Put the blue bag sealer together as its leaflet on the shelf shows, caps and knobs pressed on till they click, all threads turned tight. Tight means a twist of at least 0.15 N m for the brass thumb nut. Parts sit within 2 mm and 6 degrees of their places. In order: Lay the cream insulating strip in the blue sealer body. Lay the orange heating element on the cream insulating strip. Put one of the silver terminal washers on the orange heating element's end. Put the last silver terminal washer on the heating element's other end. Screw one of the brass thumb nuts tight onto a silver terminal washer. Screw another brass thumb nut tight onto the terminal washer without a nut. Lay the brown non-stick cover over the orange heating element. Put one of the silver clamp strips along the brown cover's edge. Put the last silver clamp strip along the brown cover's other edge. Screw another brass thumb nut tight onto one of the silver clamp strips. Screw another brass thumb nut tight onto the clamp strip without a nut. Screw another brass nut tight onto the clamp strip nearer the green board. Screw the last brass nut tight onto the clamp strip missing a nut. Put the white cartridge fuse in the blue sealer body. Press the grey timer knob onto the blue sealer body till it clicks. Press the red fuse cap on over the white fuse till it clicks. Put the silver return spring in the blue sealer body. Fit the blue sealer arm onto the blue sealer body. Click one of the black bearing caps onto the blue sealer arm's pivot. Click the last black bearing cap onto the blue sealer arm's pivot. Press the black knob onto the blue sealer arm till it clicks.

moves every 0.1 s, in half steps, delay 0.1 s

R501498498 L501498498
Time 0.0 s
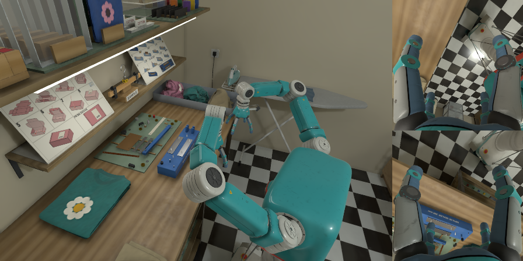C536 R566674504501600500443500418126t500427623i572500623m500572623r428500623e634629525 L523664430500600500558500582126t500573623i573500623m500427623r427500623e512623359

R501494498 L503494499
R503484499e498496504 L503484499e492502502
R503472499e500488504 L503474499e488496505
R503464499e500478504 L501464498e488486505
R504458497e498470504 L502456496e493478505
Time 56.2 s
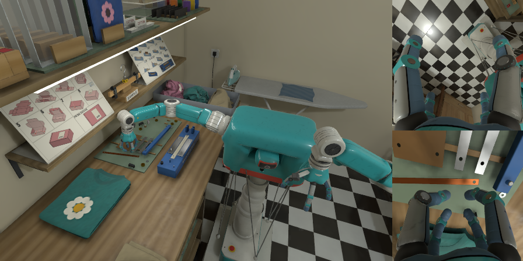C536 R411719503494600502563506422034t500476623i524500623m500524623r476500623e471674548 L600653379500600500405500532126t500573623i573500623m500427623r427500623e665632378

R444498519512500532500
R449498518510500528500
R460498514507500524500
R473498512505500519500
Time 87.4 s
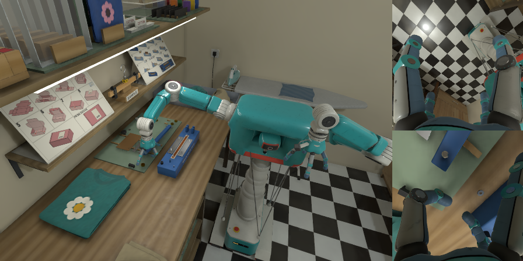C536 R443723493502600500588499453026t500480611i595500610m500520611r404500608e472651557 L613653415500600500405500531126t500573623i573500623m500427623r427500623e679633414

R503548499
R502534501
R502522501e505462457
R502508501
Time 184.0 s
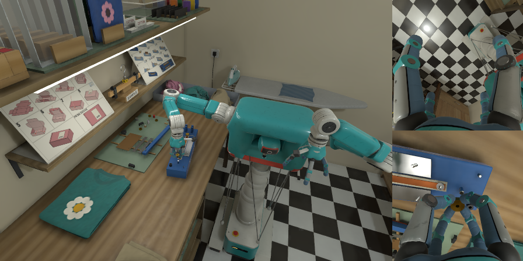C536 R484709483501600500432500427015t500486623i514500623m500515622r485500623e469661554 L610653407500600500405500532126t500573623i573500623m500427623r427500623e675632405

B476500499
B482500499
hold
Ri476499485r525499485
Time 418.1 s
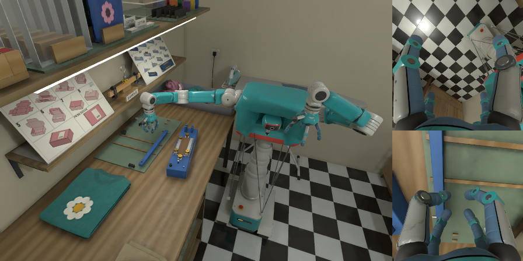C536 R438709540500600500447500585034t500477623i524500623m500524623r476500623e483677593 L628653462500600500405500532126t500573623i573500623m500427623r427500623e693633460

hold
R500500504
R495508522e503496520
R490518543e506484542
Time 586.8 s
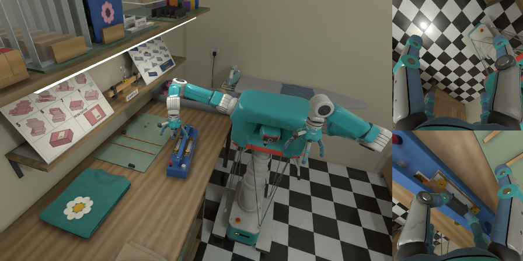C536 R478699512500600501515499599027t500481621i575500622m500521622r425500622e479656584 L618653434500600500405500531126t500573623i573500623m500427623r427500623e684632433

R499498502
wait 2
B496500499
B483500494
B468500489
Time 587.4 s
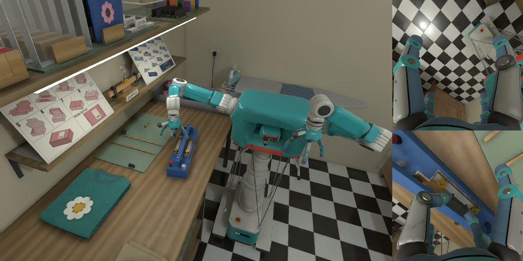C536 R478699514500600501515498599027t500481621i575500622m500521622r425500622e479656585 L618654434500600501405500532126t500573623i573500623m500427623r427500623e684632433

B458500489
B457499487
B463499486
B476499488
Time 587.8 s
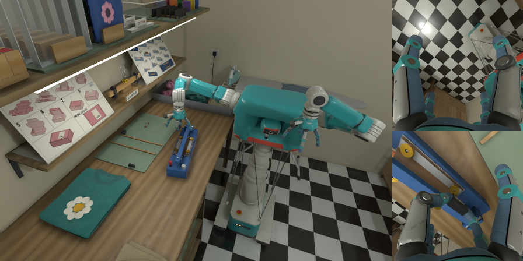C536 R484699536500600501518499598027t500481621i575500622m500521622r425500622e486656605 L622653452500600500406500535126t500573623i573500623m500427623r427500623e686632447

B488499494
B483499502
B469499509
B459499515
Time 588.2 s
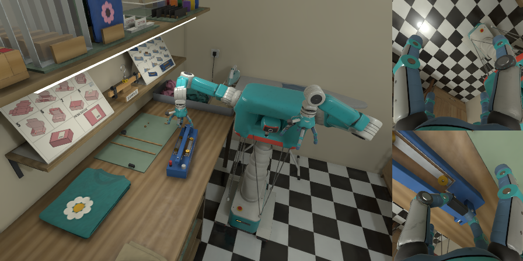C536 R485700543501600502519498598027t500481621i575500622m500521622r425500622e490656615 L622654458501600501407500536126t500573623i573500623m500427623r427500623e688632454

B457499517
B463499518
R498500492502500501500 B476499513
hold
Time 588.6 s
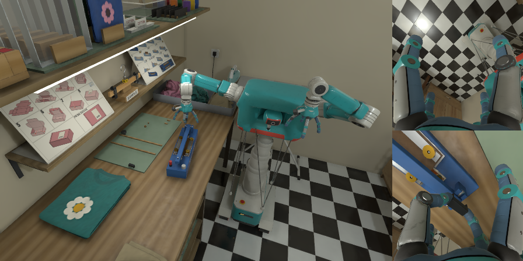C536 R493699555500600501515499599027t500481621i575500622m500521622r425500622e494656626 L634653476500600500405500532126t500573623i573500623m500427623r427500623e698632473

hold
hold
hold
R503496504
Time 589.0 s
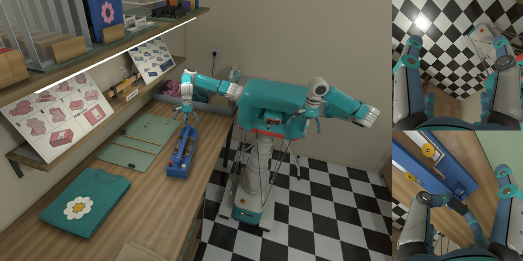C536 R493699555500600501515499599027t500481621i575500622m500521622r425500622e495656627 L634653476500600500405500531126t500573623i573500623m500427623r427500623e700632476

hold
hold
hold
hold
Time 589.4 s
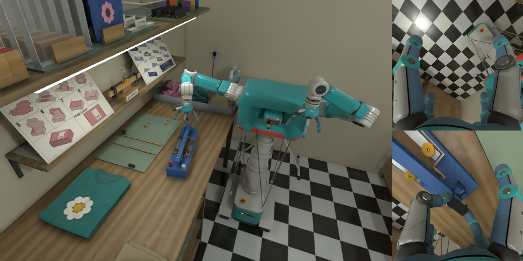C536 R493699555500600501515499599027t500481621i575500622m500521622r425500622e495656627 L634653477500600500405500531126t500573623i573500623m500427623r427500623e700632476

hold
R498514508502500501500 B500500500
R497530514504500502500
R498530512
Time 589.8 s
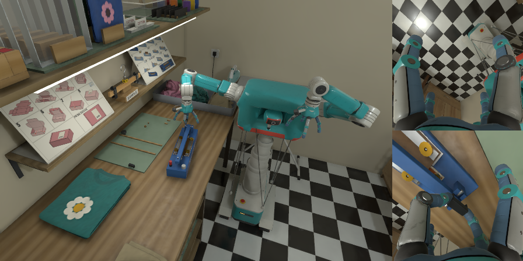C536 R493702556499600502515498599027t500481621i575500622m500521622r425500622e495656627 L634653477500600500405500531126t500573623i573500623m500427623r427500623e700632476

R500524504
R502514501
hold
hold
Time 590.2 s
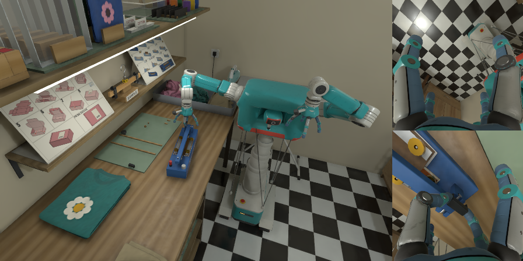C536 R493706557499600503515497599027t500481621i575500622m500521622r425500622e495658628 L634653477500600500405500531126t500573623i573500623m500427623r427500623e700632476

hold
R499498502502500501500
R500502500
R500506500
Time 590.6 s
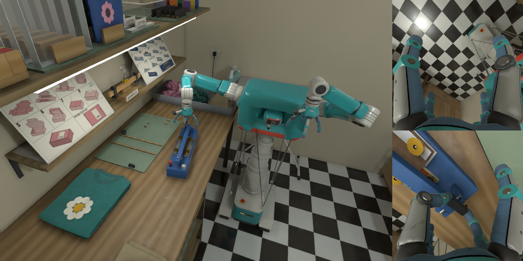C536 R493707557499600504515497599027t500481621i575500622m500521622r425500622e495657628 L634653477500600500405500531126t500573623i573500623m500427623r427500623e700632476

R500506500
R501506503
R501506503
R501506503
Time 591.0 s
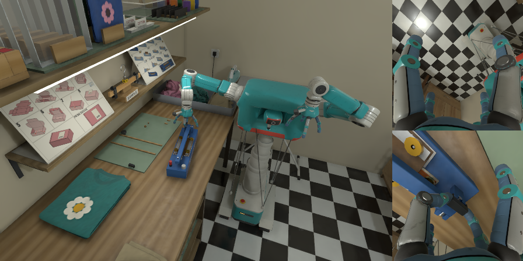C536 R493709557499600504515496599027t500481621i575500622m500521622r425500622e495657628 L634653477500600500405500531126t500573623i573500623m500427623r427500623e700632476

R500506500
R500506500
R501496503
R501496503
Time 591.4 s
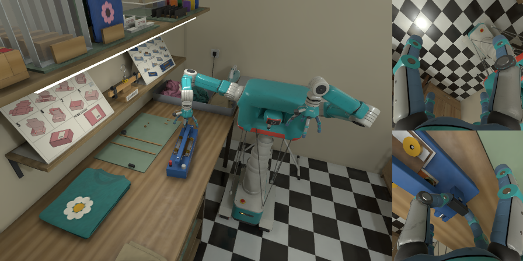C536 R493709557498600504515497599027t500481621i575500622m500522622r425500622e495657628 L634653477500600500405500531126t500573623i573500623m500427623r427500623e700632476

hold
hold
hold
hold
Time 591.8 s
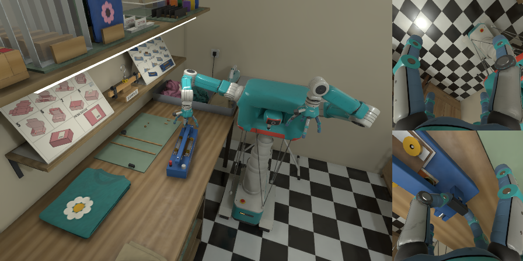C536 R493709557499600504515497599027t500481621i575500622m500522622r425500622e495658628 L634653477500600500405500531126t500573623i573500623m500427623r427500623e700632476

R499502502
R499508502
R501512503
R501516503
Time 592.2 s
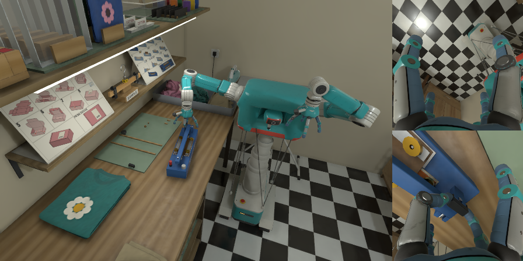C536 R493709557498600504515497599027t500481621i575500622m500522622r425500622e495657628 L634653477500600500405500531126t500573623i573500623m500427623r427500623e700632476

R499520502
R501522503
R500524504m500453454
R500526504
